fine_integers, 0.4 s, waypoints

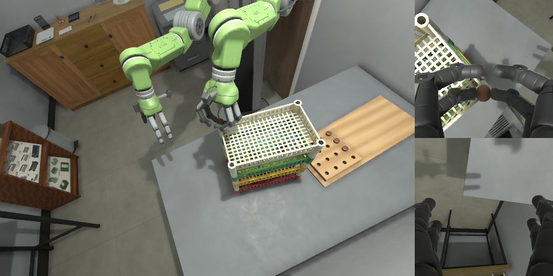R 469 -455 232, 25 -16 -96, 85 51 13, 126, tips 18 -74 147, 18 74 147, -18 74 147, -18 -74 147. L 584 -224 325, 36 -30 -88, -63 -78 0, 9, tips 18 17 127, 18 -8 126, -18 -16 129, -18 16 129. Base. Camera 903 -206 807, -51 -9 -86, 13 97 -18
46884,-45540,23156,14176,24659,-211,12610,1842,-7385,14667,1842,7368,14672,-1842,7369,14672,-1842,-7367,14672,58414,-22354,32451,27295,-9698,6774,917,1842,1730,12737,1842,-787,12572,-1842,-1644,12948,-1842,1636,12945,0,0,0

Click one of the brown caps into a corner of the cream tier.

46857,-45502,23189,14167,24650,-229,12610,1842,-7381,14668,1842,7362,14675,-1842,7362,14675,-1842,-7362,14674,58405,-22308,32090,27289,-9692,6796,933,1842,1735,12736,1842,-806,12582,-1842,-720,12483,-1842,657,12474,-2,-12,2
